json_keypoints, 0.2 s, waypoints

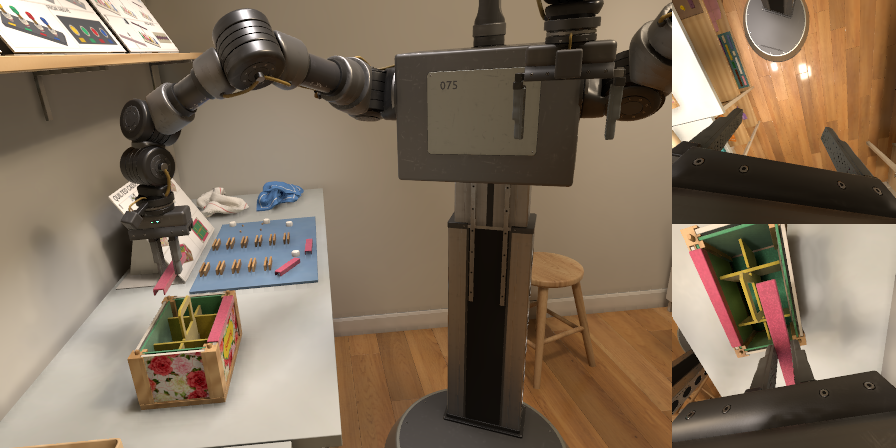R 495 -536 193, 0 0 -100, 46 -89 0, 20. L 356 150 439, 0 0 -100, 0 100 0, 110. Base. Camera 1134 149 576, -84 -41 -34, -41 91 -8
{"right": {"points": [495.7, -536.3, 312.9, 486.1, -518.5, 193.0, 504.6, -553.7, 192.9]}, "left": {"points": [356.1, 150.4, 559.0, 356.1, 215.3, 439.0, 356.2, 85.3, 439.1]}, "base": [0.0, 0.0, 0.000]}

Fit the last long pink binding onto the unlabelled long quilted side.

{"right": {"points": [546.3, -530.1, 317.7, 541.6, -521.9, 197.6, 550.7, -539.7, 197.7]}, "left": {"points": [356.2, 150.3, 559.0, 356.1, 215.3, 439.0, 356.3, 85.3, 439.1]}}
